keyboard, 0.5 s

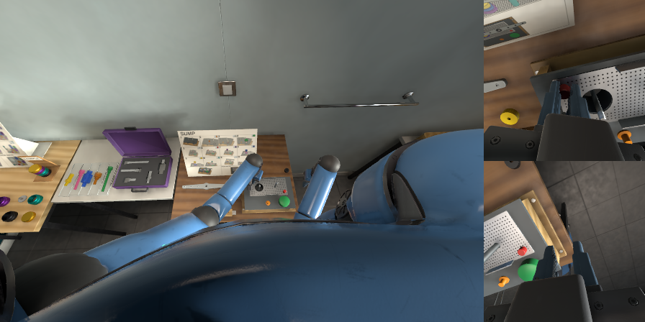R 333 785 282, 0 100 0, 98 0 -20, 24. L 54 860 333, 0 100 0, 92 0 -39, 14. Base. Camera 952, 0 88 47, 100 0 0

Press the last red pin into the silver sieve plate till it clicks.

L> d1 r11 w2 x14
